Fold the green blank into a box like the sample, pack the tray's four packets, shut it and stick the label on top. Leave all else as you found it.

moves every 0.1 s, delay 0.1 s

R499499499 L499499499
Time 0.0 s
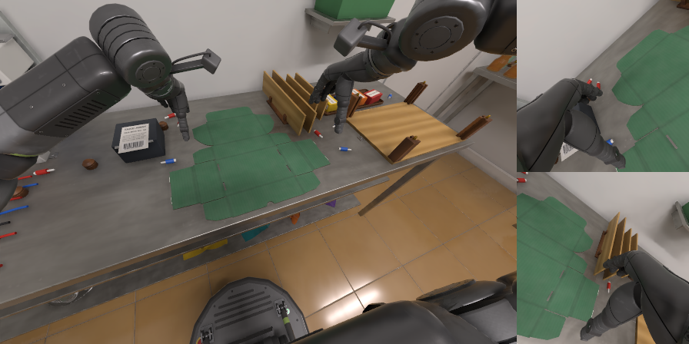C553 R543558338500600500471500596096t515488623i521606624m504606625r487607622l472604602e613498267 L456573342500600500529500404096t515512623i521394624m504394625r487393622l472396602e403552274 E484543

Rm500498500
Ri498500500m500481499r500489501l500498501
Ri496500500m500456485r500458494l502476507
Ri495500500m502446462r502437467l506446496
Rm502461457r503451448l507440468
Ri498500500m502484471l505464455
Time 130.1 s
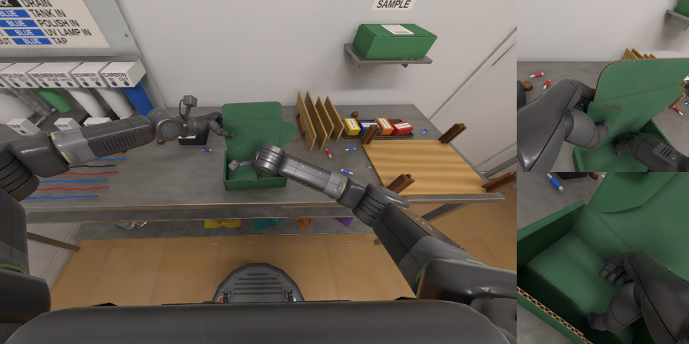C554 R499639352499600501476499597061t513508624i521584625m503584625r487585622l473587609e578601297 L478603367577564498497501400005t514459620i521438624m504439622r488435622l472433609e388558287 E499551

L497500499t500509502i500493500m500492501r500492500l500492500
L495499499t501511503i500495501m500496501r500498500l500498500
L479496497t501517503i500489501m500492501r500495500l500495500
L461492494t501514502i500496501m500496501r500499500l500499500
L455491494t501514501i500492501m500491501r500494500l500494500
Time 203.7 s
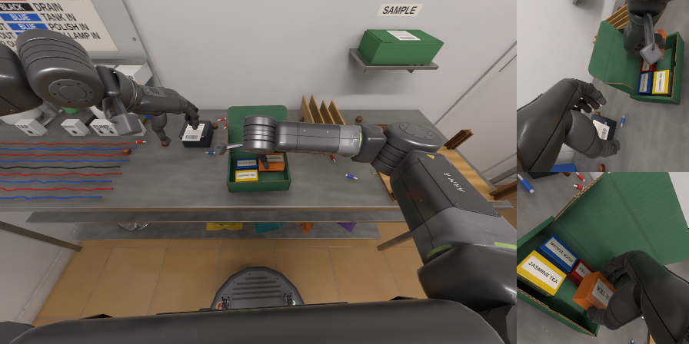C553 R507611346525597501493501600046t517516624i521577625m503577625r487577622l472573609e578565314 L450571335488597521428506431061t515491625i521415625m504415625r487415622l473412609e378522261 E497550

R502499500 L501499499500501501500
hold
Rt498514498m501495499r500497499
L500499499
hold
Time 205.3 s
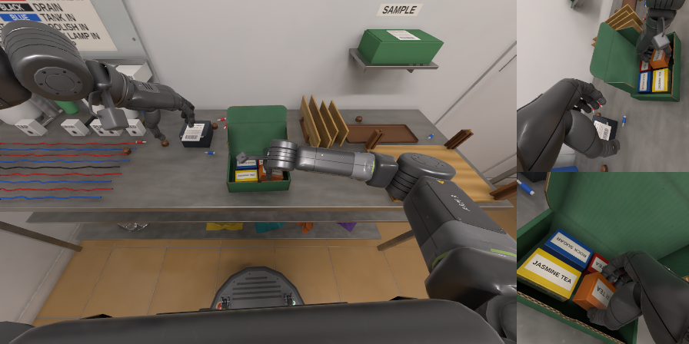C553 R510629347496600500494500600047t515515624i521577625m504577625r487577621l472573609e591580305 L448571336488597521427505432061t515491625i521415625m504415625r487415622l473412609e376523260 E497550

R500504499t500499500i500501500m500501500r500501500l500502500e500498501
Rt500499500i500502500m500502500r500502500l500503500e500497501
R501499499t500498500i500503500m500503500r500503500l500503500
R501495499t500496500i500505500m500506500r500506500l500507500
R501478499m500507500l500510500
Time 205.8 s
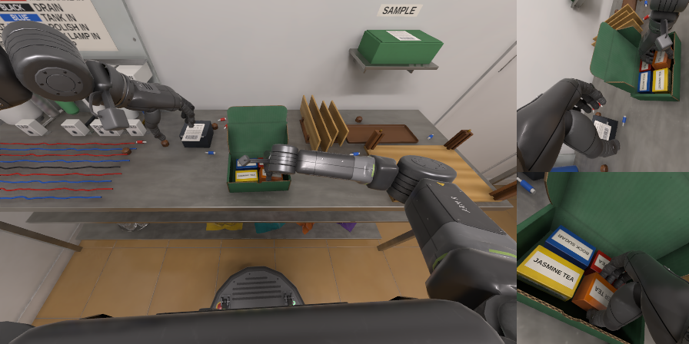C553 R510632347495600500494500600052t516512624i521580625m504579625r487579621l472576610e592580304 L449571336488597521427506432061t515491625i521415625m504415625r487415622l473412609e376523260 E497550

R501459499501499500500t500499500i500501500m500504500r500502500l500507500
R500451496504498500500t500499500i500501500r500502500l500504500
R500455492508496500500i500502500l500502500e505480504
R500463489513494500500
R500469488516493501500t500499500m500501500r500501500l500501500
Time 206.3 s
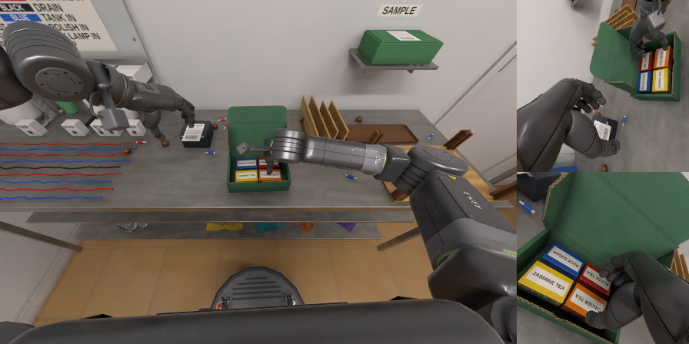C553 R510615346495600505492494599060t515509624i521584625m504585625r487585621l472587610e593574306 L449571336488597521427505432061t515491625i521415625m504415625r487415622l473412609e376523260 E497550

R499472486518493501500
R499472486518492501500t500499500i500501500r500502500l500501500
R499472486518492501500
R500474487517493501500e509493496
R500483491511495500500
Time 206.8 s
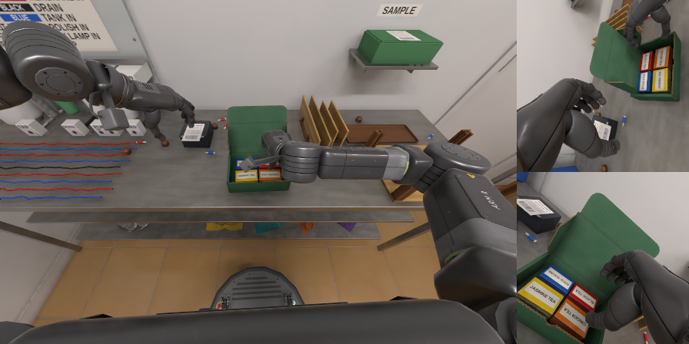C553 R509600341490594534480465591062t515508624i521585625m504586625r487587621l472589609e598571304 L449571336488597521427506432061t515491625i521415625m504415625r487415622l473412609e376523260 E497550

Rl500501500
hold
hold
R501499499
R500498499501500501500 L501500499500499499500
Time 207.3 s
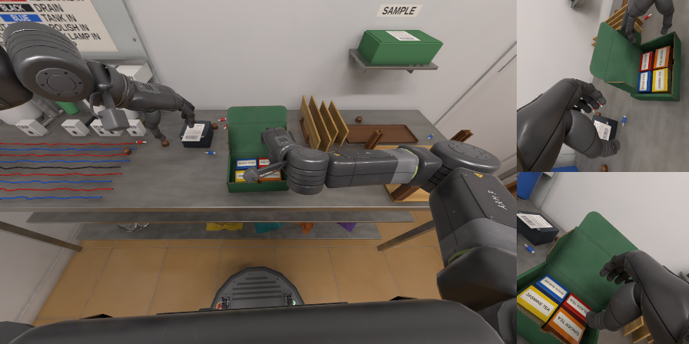C553 R509596340489590542476457587062t515508624i521586625m504586625r487587621l472589609e600569304 L449571336488597521427505432061t515491625i521415625m504415625r487415622l473412609e376523260 E497550

R497495502503500501500 L503507502497495494500
R494492506505500501500 L505515505494490489500r500499500
R492491508506500501500 L507520508493488486500
R492490509506500502500 L507521508493487486500
R492490509506500502500 L507521507493487485500
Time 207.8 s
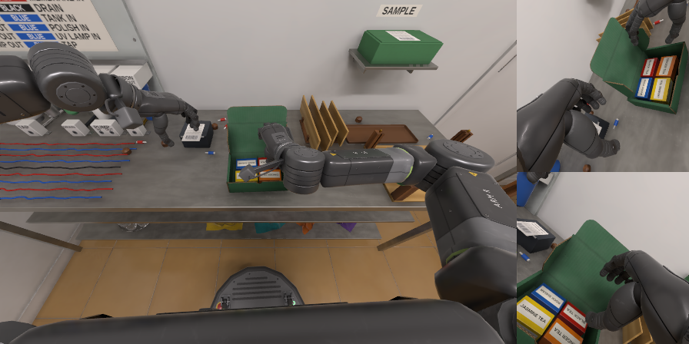C553 R506593342487587548477450584062t515508624i521586625m504586625r487587621l472589609e598569305 L451577338500599513437510423061t515492625i521415625m504415625r487414622l473412609e376526262 E497550

R492489508506500502500 L507521506493487485500t500501500i500499500m500499500
R492490508506500502500 L507521506493487485500
R492490508506500502500 L507522506493487486500e501510507
R493490508506500502500 L507522506493487486500e500510506
R493490508507500501500 L507521506493487485500t500501500i500499500r500499500e501509506
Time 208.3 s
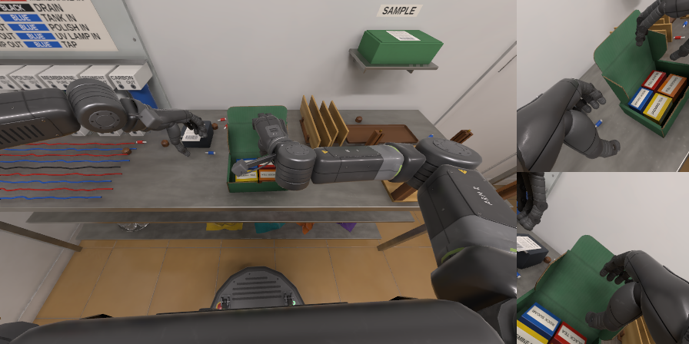C553 R502588347484581556478442578062t515508624i521586625m504586625r487587621l472589609e594570307 L455589341524597504460513409063t515492625i521414625m504414625r487414622l473412609e376531265 E497550

R492490508507500501500 L507521507494486485500e500513506
R492490508506500502500 L506522506493486486500e500514506
R492489508506500502500 L506521506493487486500
R492490508506500502500 L507521505493487485500m500499500l500499500
R492490508506500502500e493497503 L508521506494487485500
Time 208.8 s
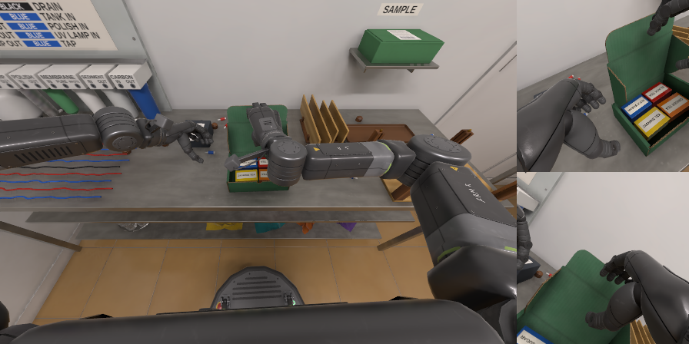C553 R497583352482574565480433572062t515508624i521586625m504586625r487587621l472589609e590569308 L459599345547588500484509402064t515493625i521414625m504414625r487413622l473412609e377537268 E497550

R493490508507500502500 L507522505493487485500l500499500
R493489507507500502500 L507522505493487485500
R493491508506500501500 L508524505493487486500t500501500i500499500r500499500
R492490509506500502500 L513526505495490489500
R492490509506500502500 L519529503497493493500
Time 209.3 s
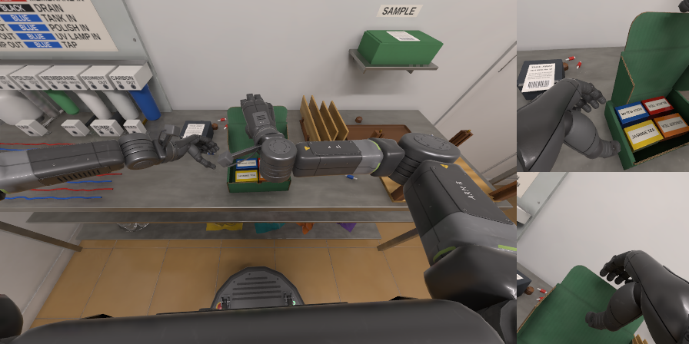C553 R493579357481566572482425564062t515508624i521586625m504586625r487587621l472589609e587569310 L463611348567574504507498400065t515493625i521413625m504413625r487413622l473410609e377551271 E497550

R492490508506500502500 L521529501498496496500
R493490508506500502500 L518527500
R493490508507500502500 L512519500
R493491507506500501500 L505513499
R496494504504500501500 L502508499
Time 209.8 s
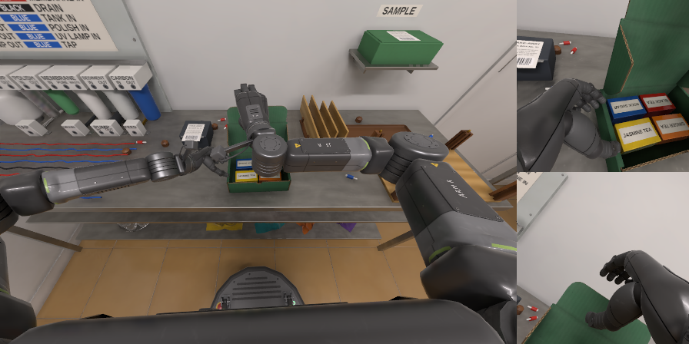C553 R488574362478558579485418556062t515508624i521586625m504586625r487587621l472589609e583570311 L471624349571570505512495401066t516494625i521413625m504413625r487412622l473410609e381565275 E497550

R499496501 L501510498
Re500497501 L502510498t496499500
Lt494498500
hold
Lt492498499i498500500
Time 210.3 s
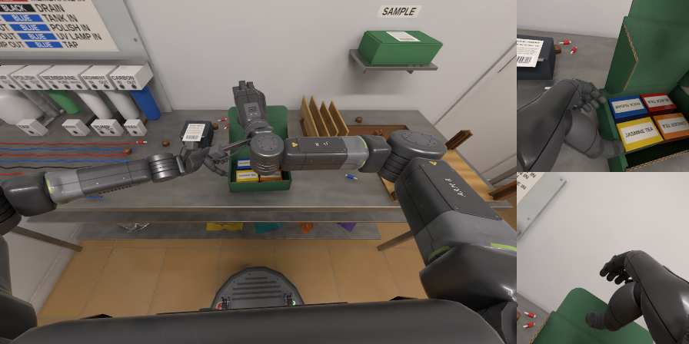C553 R487573363478556580485417554062t515508624i521586625m504586625r487587621l472589609e582569312 L471624350572569505512495401067t520495625i522413625m504413625r487412622l473410609e382566276 E497550

Lt491498499
Lt490497500
Lt490497500i498499501
R502500501 Lt489496500
R503500502 L503509498500500502500t489496500
Lt489496500i498499500
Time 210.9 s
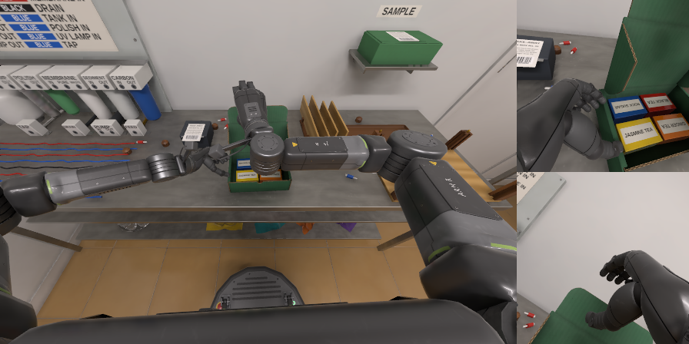C553 R487572363478556580485417554062t515508624i521586625m504586625r487587621l472589609e582569312 L471624350572569506512496401067t518495624i521413626m504413625r487412622l473410609e382566276 E497550

hold
L502510499t490497499
hold
L503507499t496496500i500499500
L503500498t499491500i500502500m500502500
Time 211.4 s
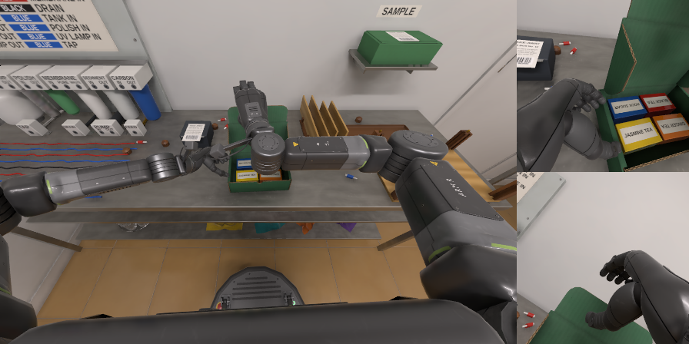C553 R488573363478556580485417554062t515508624i521586625m504586625r487587621l472589609e582569312 L471624350572570506512496401066t516495624i521413626m504413625r487412622l473410609e382566276 E497550

L504496499t499492500m500501500e500495502
R501499500 L506496499t500495500i500502500e502498503
L506499499t500499500i500501500e502502502
L504504498t500505500i500499500m500499500r500501500e502506501
L501508499t500507500i500498500m500498500r500500499e502505501
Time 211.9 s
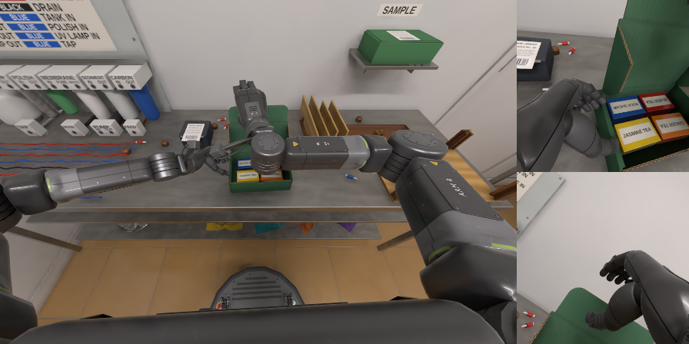C553 R488573363478556580485417554062t515508624i521586625m504586625r487587621l472589609e582569311 L472623349571570505512495401059t515489624i521414626m504414625r487412622l473410609e382565276 E497550

L502512498t500507500
L502513498t499508500r500499500
L503513497499499501500t497508500i499496499
Li498496499
Lt495507500
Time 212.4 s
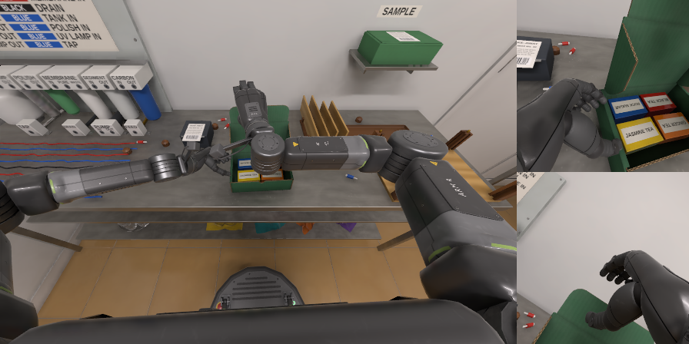C553 R488573363478556580485417554062t515508624i521586625m504586625r487587621l472589609e582569312 L472625350572570506512496401064t520493625i523414625m504412625r487412622l473410609e382566277 E497550

Lt493506500i497496500
L502508497t492507499
R502499500 L503498497t491507499i496495500
R504499500500499500500 L503486496499498502500t490507499
R505499499 L505484498500498501500t493503499
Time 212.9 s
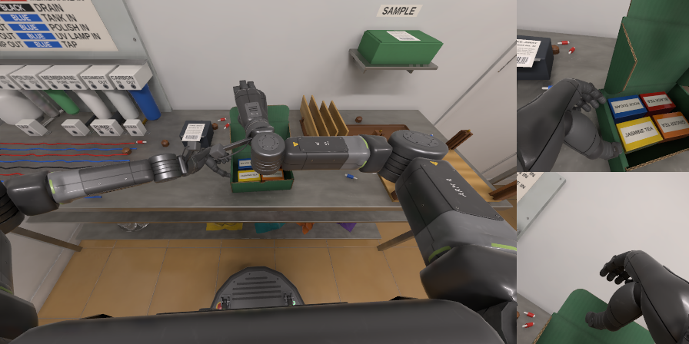C553 R488573363478556580485417554062t515508624i521586625m504586625r487587621l472589609e582569312 L472624349571570506512495401071t513498624i520412625m504412625r487412622l473410609e382566276 E497550

R505499499500499500500 L506489499t502497500i500501500
R504500500500499500500 L505503498t505495500i502502500
R503503504 L502510498i502502500
R500511518500499500500 L501512499
R497520533e494506501 L500511499i500501500
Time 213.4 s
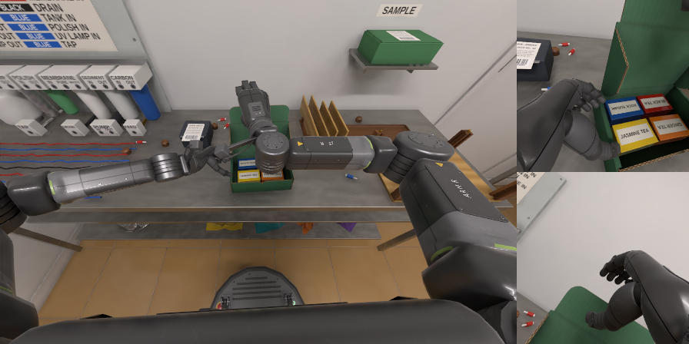C553 R489574365477556580484417554062t515508624i521586625m504586625r487587621l472589609e584569311 L474623349571570507514496401067t515495624i521412625m505413625r487412622l473410609e382567276 E497550

R496525540e490507502 L501512499
R496525536e488509501 L501513499t498499501
R499523520e493510499 L501513499t496498501
R502519504501500501500 Lt494497501
R503515499507500502500t499499500
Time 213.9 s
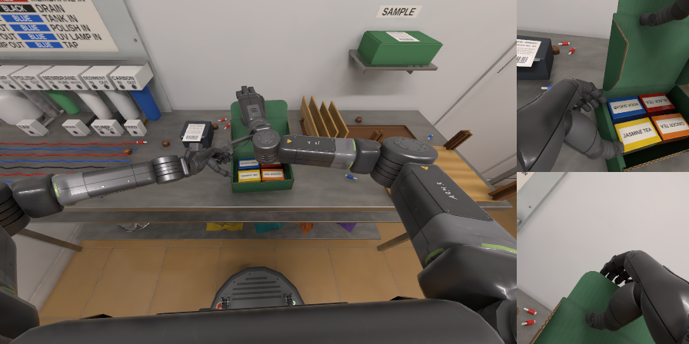C553 R487585380476556579484417554062t515508624i521586625m504586625r487587621l472589609e581573312 L474624350572569507513497401068t520496624i523413625m504412625r487412622l473410609e383569277 E497550

R502510502514500504500 L503512498t491496500i497499501
R500510505519500505500 Lt490496500
R500512504519500505500e489522495 Lt489496500i496499501
R500515497515500504500e492518495 Lt489496499
R500518489509500503500t501497500i500496500e496516494 Lt488496499i496500500
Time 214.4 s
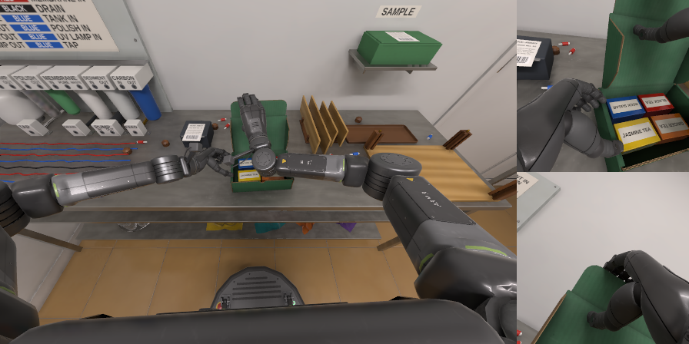C553 R487588380474533590490406532062t513510624i521590625m504586625r487587621l472590609e579582310 L474624350572569508514497401067t519494625i522412626m504412625r487412622l473410609e383569277 E497550

R501524485504500502500i500494500l500500499e498516492
R501531484t501496501i500490501l500497501e499517492 Lt488496499i497500499
R501536488t501500500i500487501l499494502 Lt487496499
R501531494i500488501l499495501 Lt487496499
R501529499l499497500 Lt486495499i497501500
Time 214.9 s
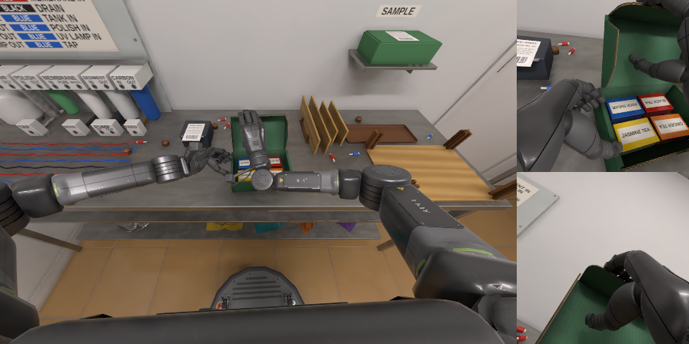C553 R487598373473527592492404526065t515507625i521587625m504587626r487587621l473590609e578589306 L474624350572569508514497401068t518495624i521412625m504412625r487412622l473410609e383569277 E497550

R501529500i500493500l499499500
R501522501i500493500l499503499 Lt485495499
R501508502l499504499
R501483498497500499500l499506498e507489504 Lt485494499
R501461493493500498500t500501500m501497499r500499500l500500499e514478508 Lt484494498
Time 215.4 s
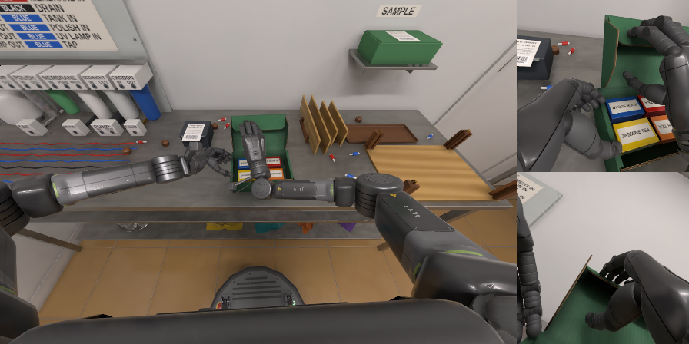C553 R487606372473527592492404526062t515508624i521584626m504587625r487587621l472587610e576594304 L474624350572569507514496401068t517495624i521412625m504412625r487412622l473410609e383569277 E497550

R502452489489501498500m500499499l500500499e516475509
R502459486485502498500t500502500m500499500r500498500l500501499e512478508
R501469485483502497500i500502500l499503499e506481508 Lt483493499i498501501m501500500
R501474485481503497500t500502500i500503500m500498501r500498500l499501499e501481508
R501478486479503497500i500503500l499502499e497481509
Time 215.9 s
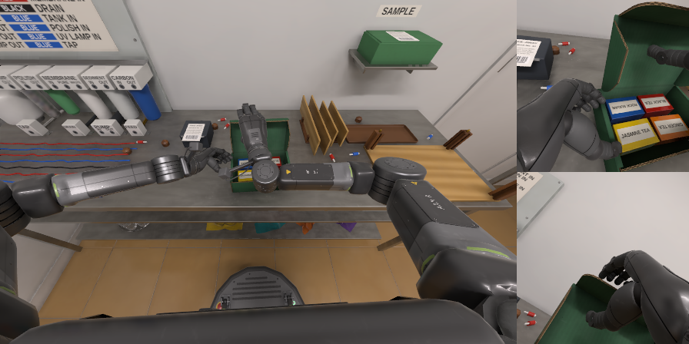C553 R488588365477548585489412547058t515509624i521581626m504585625r487585621l474584611e582584307 L474624350572569508514497401067t517495624i520412625m504412625r487412622l473410609e383569277 E497550

R501478489479504498500t500502500i500501500m500498500r500498500l499506498e493480510 Lt482493498
R502480498479504498500l499503499e490479511 Lt482492498m500501500
R502479506480505499500r500498500l499506498e487478511
R501478512479505499500i500499500l499502499 Lt482492497
R501478515479505500500t500501500m500499500l499506498 Li499501499
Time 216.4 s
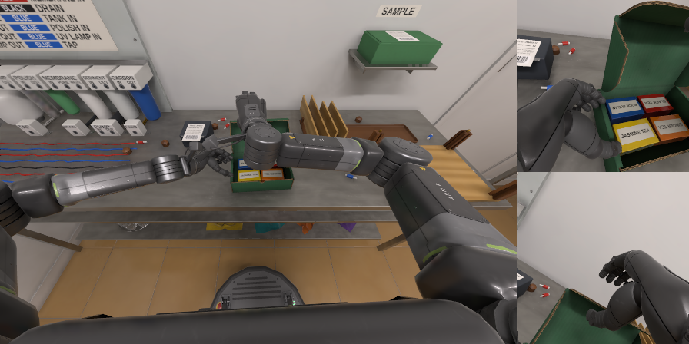C553 R489578361484575564490434575056t515511624i521582626m504582625r487583621l474584611e578574312 L474624350572569508514496401067t516495625i520412626m504412625r487412622l473410609e383569277 E497550

R501478517480505500500t500505500i500498500l499500499 Lt482492497
R501480517481505500500t500501500i500499500l499504499 Lt481491498i499502500
R501486511487503500500l500497499 Li499502500
R501494505494502500500l499502499 L500514499
Rl500497499 Lt480490497
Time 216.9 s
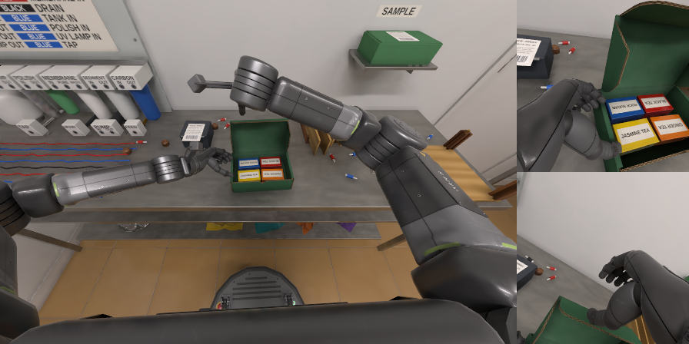C553 R489569366489591540496459591053t515513624i521581626m504582625r487582621l474582611e570564316 L474624350572569507514496401067t516495624i521412625m504413625r487412622l473410609e383569277 E497550

Rl499502499
Lm501500501
Lt481490498i499502501
hold
R501501502 Lt481489498
R501502503
hold
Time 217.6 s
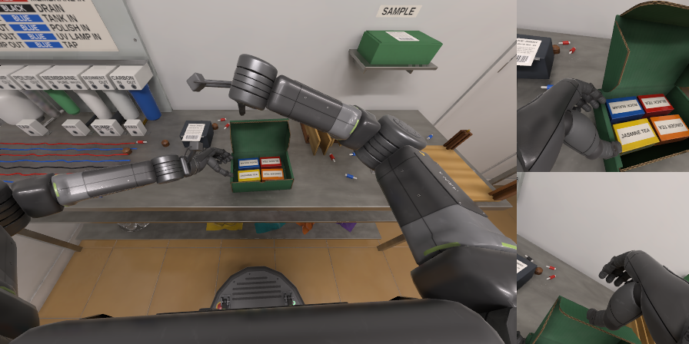C553 R489570367489591540496459591053t515513624i521581626m504582625r487582621l473584609e569564316 L474624350572569508515496401067t517495624i521412626m504413626r487412622l473410609e383569277 E497550

R501501502
hold
R501500501
R500506508496499500500t500499500i500501500l500501500 Lt481489497
R499520521489498499500 Li498503500m501500500
R499529527483498499500e491501501
R500528518483499499500
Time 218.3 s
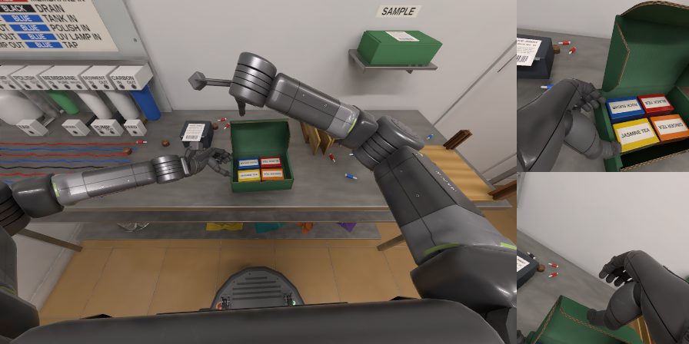C553 R488573370489593535495465593054t515512624i521581626m504582625r487582621l473585609e568564317 L474624350572569508515496401067t517494624i521412626m504412626r487412622l473410609e383569277 E497550

R501521504486499500500
R501518494488499500500 Lm501500500
R502515491489499499500 Lt481488498
R502512492489499499500
R502510494489499499500t499500500i500499500l500499500
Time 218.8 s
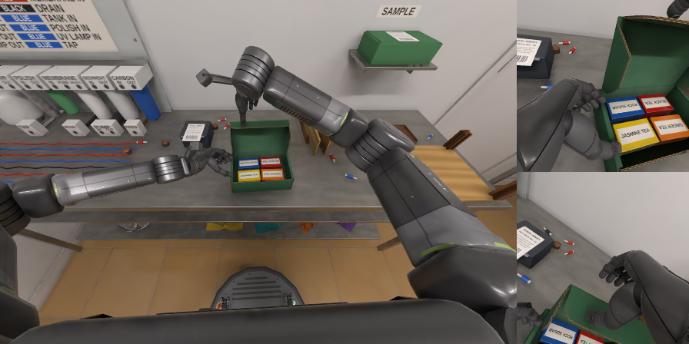C553 R488584371491599511493489599054t516512624i521582626m504582625r487582621l473585609e565566316 L474624350572569508515496401067t516495624i521412625m504412625r487412622l473410609e383569277 E497550

R501510495489499499500
R501512493487499499500t499502500r500497500l500497500 Li498503500
R501517491484499499500t500506500i500497500m500498500
R502518489487498500500t501511499i500495499m500497499r500497500l500497500 Lt482488497
R502514486497498501500t501514498i500492499m500495499
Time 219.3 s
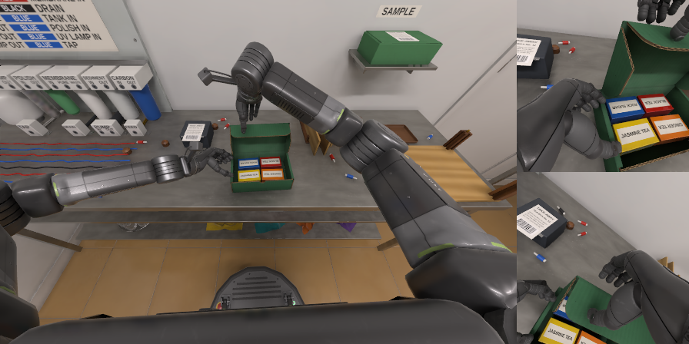C553 R488590365493599488491511599051t515515624i521580626m504581625r487580621l473582609e562567317 L474624350572569507514496401067t516495625i521412625m504412625r487412622l473410609e383569277 E497550

R503509483507498503500t501509499m500496500r500497500l500498500 Li498504500
R503507482512499504500t501508499i500494500m500495500e523514494
R503511479513499503500t500505500i500495500r500495500l500495500 Lt482487498
R502518474516499502500t500500501i500499500m500499500r500498500l500497500
R502525472516500502500t499491501i500505500m500504500r500503500l500503500
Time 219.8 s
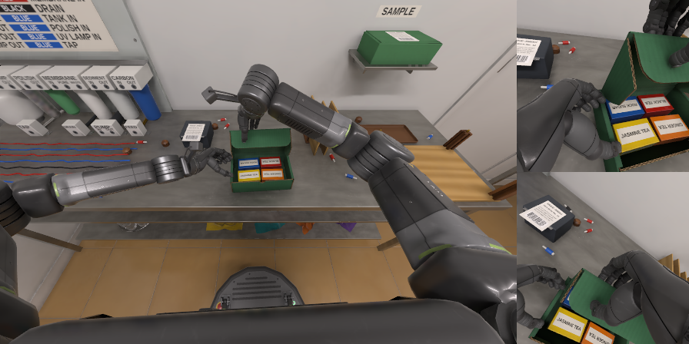C553 R489595357489599496488502599033t516526623i521573625m504574625r487576621l473578609e570573314 L474624350572569507514496401067t516495624i521412625m504412625r487412622l473410609e383569277 E497550

R502532473513500502500t499488501i500507501m500506501r500506500l500506500
R503535479510500501500i500504500m500503500r500503500l500503500
R502535485510500501500t500490500i500505500m500505500r500504500l500504500
R502531490509500501500t500492500e508518489 Li498505500m501501500
R501526495507500501500m500504500e506513492
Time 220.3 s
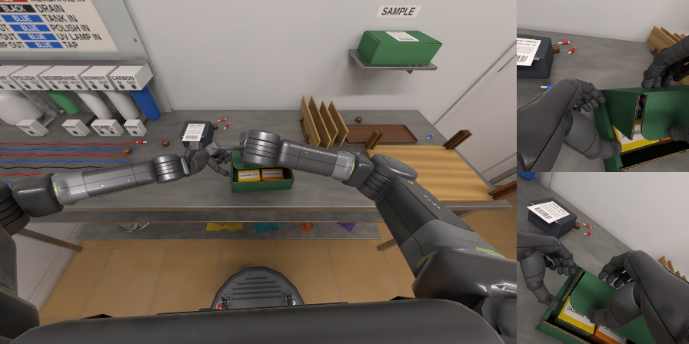C553 R490609346486597518488480597053t515512624i521580625m504580625r487580621l473582609e577585308 L474624350572569507514496401067t517494625i521412625m504412625r487412622l473410609e383569277 E497550

R501520498502500500500
R501515499498500500500t500505500i500499500m500500501r500497500l500496500
R501512500496500500500t501512500i500496500m500496500r500499500l500495500
R501512500r500499500 Li498506500
R501505502498501500500i500497500r500499500
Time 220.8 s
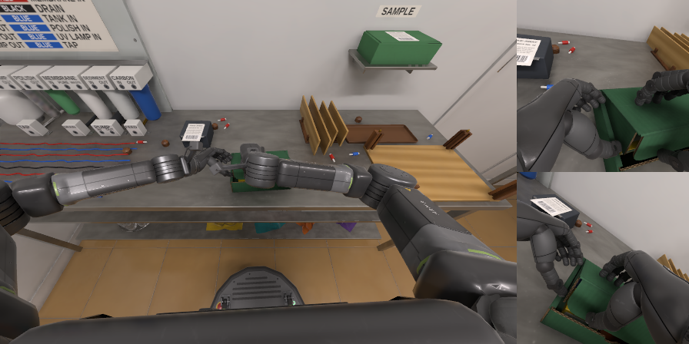C553 R490617343486596522488476596060t515509624i521582625m504585625r487581621l473581609e578589306 L474624350572569507514496401067t516494625i521412625m504412625r487412622l473410609e383568277 E497550

Lm501502501
hold
R501503503498500500500
R501503501494500500500
R502503498489500499500
